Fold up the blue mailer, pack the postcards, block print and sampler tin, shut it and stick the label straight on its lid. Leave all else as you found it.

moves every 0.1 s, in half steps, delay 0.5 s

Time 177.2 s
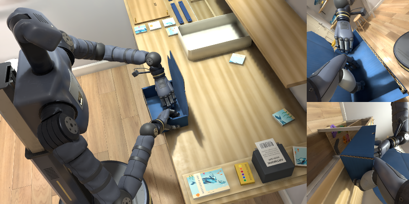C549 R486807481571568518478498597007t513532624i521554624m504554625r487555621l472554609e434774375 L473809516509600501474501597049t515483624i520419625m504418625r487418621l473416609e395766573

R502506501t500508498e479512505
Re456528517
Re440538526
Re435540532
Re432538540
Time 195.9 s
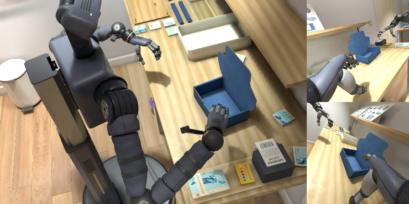C549 R521776451495594535534469589096t515464606i521630607m503630608r487631604l470624584e456764370 L459777560529582451411542517070t515496624i521411625m504411625r487410622l473409609e347755579

R493506472494490492500t500509508i500488509m501489509r500489509l502490511
R489512452490486488500t500512509i500487510m500488510r500488510l502489511
R485518438486480486500t500510508i500490508m500489509r500489509l501495505
R485520430484478482500t500507505m500494504r500495504l500497502
R485520428484476482500t500502502i500498500m500498500r500497502l500499501
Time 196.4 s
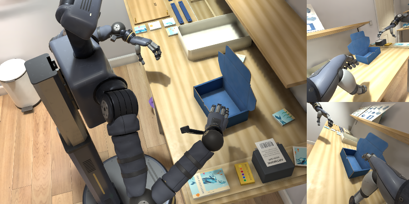C549 R521776451495594534533469589096t515464606i521630607m503630608r487631604l470624585e456764370 L459777560529582451411542517070t515496624i521411625m504411625r487410622l473409609e347755579

R485522428484476482500t500509503i500491503m500495501
R485524428484476482500t500498498i500499500m500499500
R485528430482476482500t500499499i500502500
R485534432482476480500t500508502i499500500m500499500
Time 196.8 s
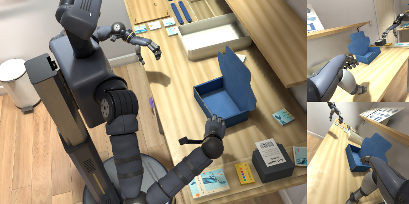C549 R519779439500597526519474595096t515476616i521616618m504617620r487618615l472614595e452762367 L459777560529582451411542517070t515496624i521411625m504411625r487410622l473409609e347755579

R487544436484478482500t500499500i500502500m500501500
R487552442486480484500t500503501i500498501m500500501
R491548460488484488500t500495498i500502499m500502500
R496538478492490492500
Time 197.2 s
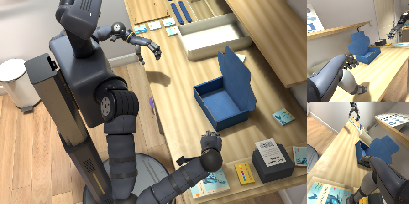C549 R516784423511598515499485599096t515480618i521612620m504614620r487616616l472613596e445758364 L459777560529582451411542517070t515496624i521411625m504411625r487410622l473409609e347755579

R498522492i500502499
hold
R500500500
hold
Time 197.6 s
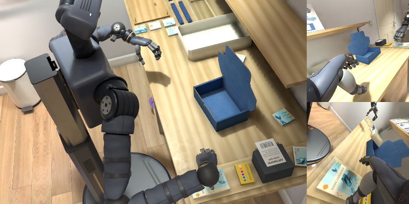C549 R513794409522597507482497598096t515482619i521613620m504615620r487616616l472613596e437757363 L459777560529582451411542517070t515496624i521411625m504411625r487410622l473409609e347755579

hold
hold
hold
R498498498
hold
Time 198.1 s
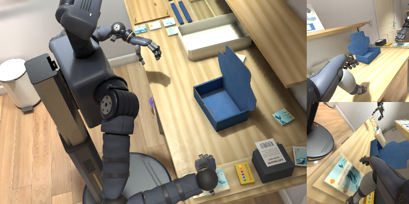C549 R513798407524597505479500598096t515479618i521615619m504616620r487616616l472613596e435757363 L459777560529582451411542517070t515496624i521411625m504411625r487410622l473409609e347755579

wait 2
R500518498500498500500
R502534496
R502540496500498500500
R500538498
R500524500
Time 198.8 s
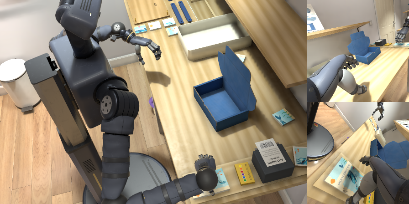C549 R513798407524597505479500598096t515479618i521615619m504616620r487616616l472613596e435757363 L459777560529582451411542517070t515496624i521411625m504411625r487410622l473409609e347755579

hold
hold
hold
Rt500507505i500492505m500491505r500491505l500492506
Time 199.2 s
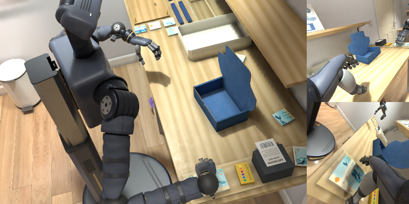C549 R513805406523597505477500597096t515479618i521615619m504616620r487616616l472613596e435758364 L459777560529582451411542517070t515496624i521411625m504411625r487410622l473409609e347755579

Rt500511506i500489506m500488505r500487505l500490507
Ri500487505m500488504r500488504l500490507
R502500500500502500500t500512503i500488503m500489502r500490501l501491505
R502500498t500503501i500501500m500503500r500499500l500498501
Rt500508502i500500501m500504499
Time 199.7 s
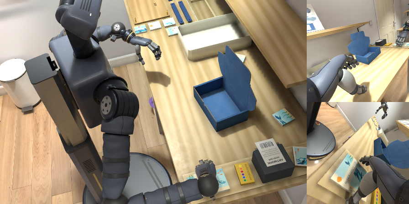C549 R513807406524597505477500597096t515479618i521615619m504615620r487616617l472613596e434759365 L459777560529582451411542517070t515496624i521411625m504411625r487410622l473409609e347755579

Rt500515503i500495502m500501500
Ri500491502m500498500
Rt501516503i500485504m500492501r500497500l499500500
R500498500r500495500l500499501
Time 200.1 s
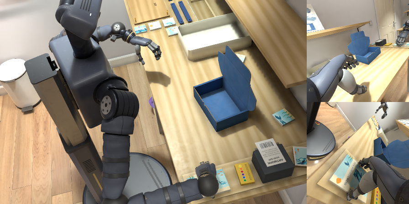C549 R513807406524597505478500598096t515490623i521602625m504602625r487600621l472599605e434759365 L459777560529582451411542517070t515496624i521411625m504411625r487410622l473409609e347755579

R500486500
R502472502m500495501
R504462508500504500500t501518503
R508458520500510500500
R521452540500518502500
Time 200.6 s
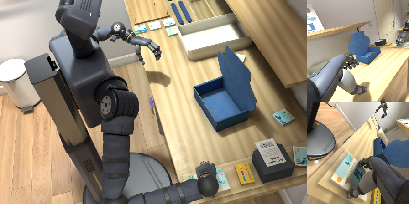C549 R513807406524597505478500598096t514493624i521605625m504604625r487602621l472599605e434759365 L459777560529582451411542517070t515496624i521411625m504411625r487410622l473409609e347755579

R531450561500526502500
R538458575500532504500
R538466581500536504500
R538474583500536502500
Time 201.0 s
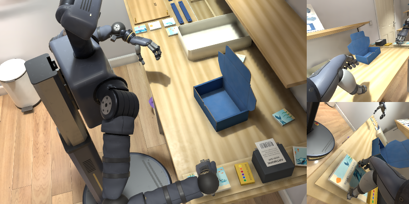C549 R513802407524597505479500598096t515492624i521603625m504602626r487598621l472598606e435758364 L459777560529582451411542517070t515496624i521411625m504411625r487410622l473409609e347755579

R536482585502536502500
R534486587502536502500e563528533
R532488587500536500500e565534545
R528490589500536500500e563538557
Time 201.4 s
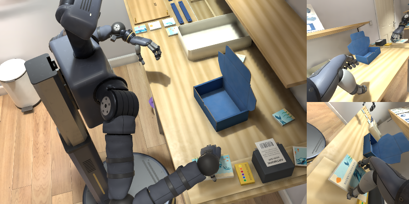C549 R519792419522598500497500600095t515492624i521603625m504602626r487598621l472598606e442759364 L459777560529582451411542517070t515496624i521411625m504411625r487410622l473409609e347755579

R524494588500536500500e561542569
R522494588502536500500e558544581
R518494588500536500500e552544593
R514494588500536498500
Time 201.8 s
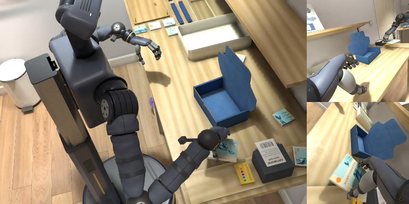C549 R527788437519598494525501597095t515492624i521603625m504602626r487598621l472598606e456763369 L459777560529582451411542517070t515496624i521411625m504411625r487410622l473409609e347755579

R512496588500536498500
R508496588500536498500
R506496588498536498500
R504498586498536496500
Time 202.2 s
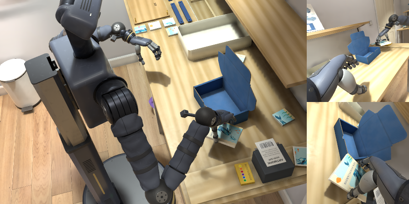C549 R533787456517598489550501587095t515492624i521603625m504602626r487598621l472598606e470772383 L459777560529582451411542517070t515496624i521411625m504411625r487410622l473409609e347755579

R502500586498534496500
R500502584498534498500e516498600
R500500580498532498500e526486584
R501500562500526498500e521484564
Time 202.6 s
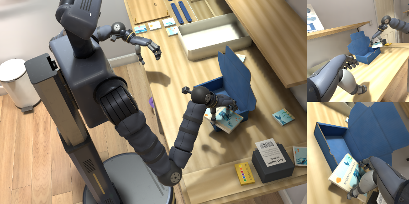C549 R535786475514598484572501570095t515492624i521603625m504602626r487598621l472598606e479779406 L459777560529582451411542517070t515496624i521411625m504411625r487410622l473409609e347755579

R501500542500518498500
R498500520500508498500
R498500506
hold
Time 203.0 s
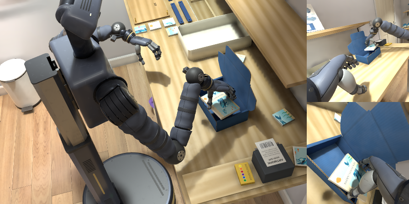C549 R535786494510597479588501548095t515492624i521603625m504602626r487598621l472598606e483781430 L459777560529582451411542517070t515496624i521411625m504411625r487410622l473409609e347755579

hold
hold
hold
R506500502
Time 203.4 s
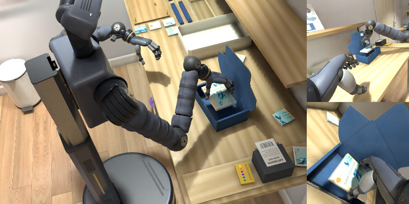C549 R535786504508597477594500535095t515492624i521603625m504602626r487598621l472598606e485778441 L459777560529582451411542517070t515496624i521411625m504411625r487410622l473409609e347755579

R512504504500498500500
R510514504
R506528502
R504552500
R504572500e491508474
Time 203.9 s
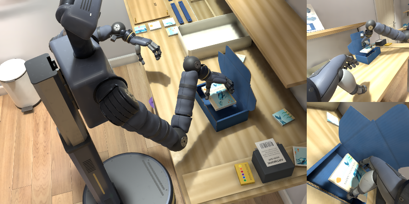C549 R535786504509597477594500535095t515492624i521603625m504602626r487598621l472598606e485779440 L459777560529582451411542517070t515496624i521411625m504411625r487410622l473409609e347755579

R504570502e505500468
R504558502e513496474
R502538500e508498484
R500522500
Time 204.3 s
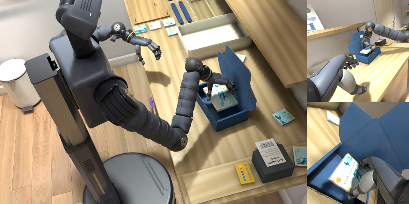C549 R537789505509597477593500536095t515492624i521603625m504602626r487598621l472598606e485779440 L459777560529582451411542517070t515496624i521411625m504411625r487410622l473409609e347755579

R500512500
R500510500
R500506500t500517503i498488503m501496500
hold
